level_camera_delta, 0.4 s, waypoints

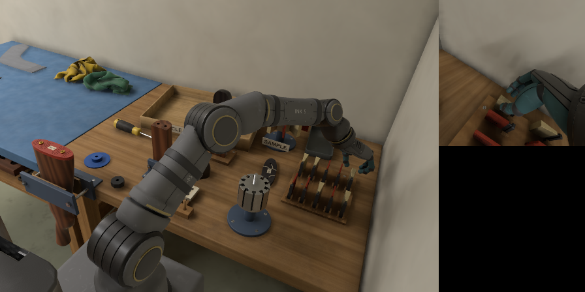R 402 558 719, 15 94 31, 90 0 -43, 24, tips 13 21 105, 18 57 106, 4 58 105. Base. Camera 636, 3 58 81, 100 -6 0

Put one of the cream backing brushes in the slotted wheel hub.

R500526498500501500485t500509500i500491500m500494500 B500500500
